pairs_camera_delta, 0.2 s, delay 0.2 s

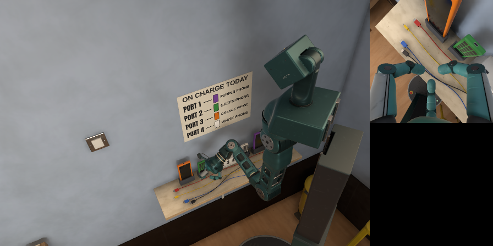R 118 291 1451, -31 66 68, 74 -28 61, 30, tips 0 -23 137, 20 12 137, -20 12 136. Base. Camera 1285, -12 -75 -65

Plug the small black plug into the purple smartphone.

position x=-50 y=+76 z=-15 rotation rx=-17.8 ry=+6.7 rz=+1.0 grip=-1 index index_x=+0 index_y=+0 index_z=+0 middle middle_x=+1 middle_y=+0 middle_z=+0
